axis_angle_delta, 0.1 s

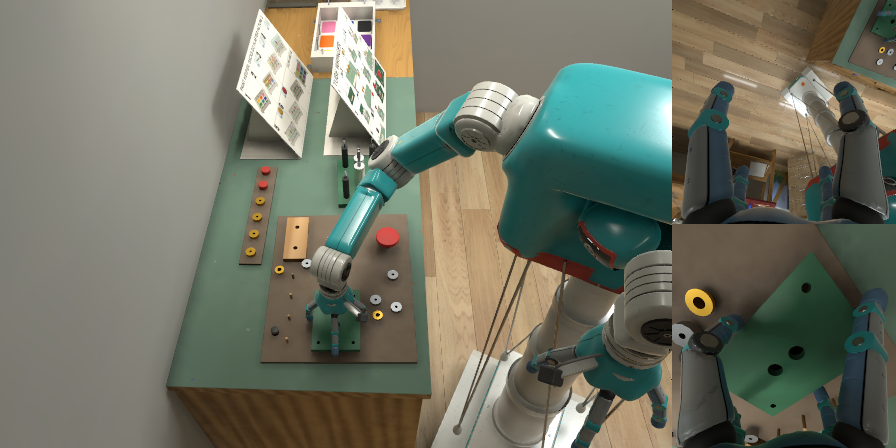R 246 -491 33, -1 -1 -100, 46 -89 1, 110, tips 0 -62 123, 93 0 111, 0 61 123, -93 0 112. L 419 -7 507, 0 0 -100, 0 -100 0, 126, tips 0 73 123, 73 0 123, 0 -73 123, -73 0 123. Base. Camera 782 -120 1165, -53 -35 -77, -48 87 -6

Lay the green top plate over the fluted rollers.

right position: 0.0 0.0 0.0; gripper: 9.3; thumb: 0.0 0.9 0.2; index: 0.1 0.0 -0.1; middle: 0.0 -1.6 0.2; ring: -0.2 0.0 -0.2
left position: 0.0 0.0 0.0
base: 0.0 0.0 0.0
